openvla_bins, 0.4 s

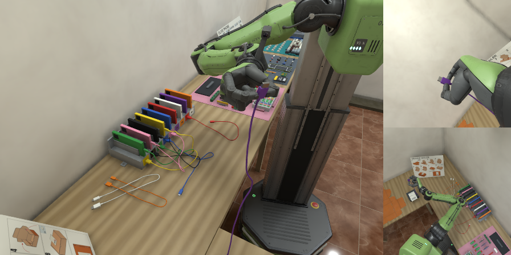R 121 -48 417, 36 56 -75, -93 17 -32, 4, tips 19 33 106, 18 59 108, 7 45 62, -10 44 55. Base. Camera 789, -2 -78 -63

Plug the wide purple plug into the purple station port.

127 120 152 142 172 132 0 128 131 126 129 125 126 128 128 129 128 128 128 128 128 128
